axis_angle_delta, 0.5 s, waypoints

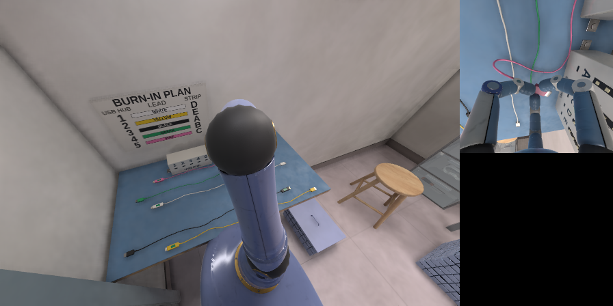R 442 -92 856, 17 -5 -98, 87 -46 17, 11, tips 0 -10 130, 14 5 133, -14 5 133. Base. Camera 14 121 1419, 64 -25 -73, -37 -93 0

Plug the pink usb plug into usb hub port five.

position: 0.8 10.1 -0.1; rotation: -0.08 -0.10 0.99 20.8; gripper: 0.1; thumb: 0.0 0.1 -0.1; index: -0.9 -0.2 -0.5; middle: 0.9 -0.2 -0.5
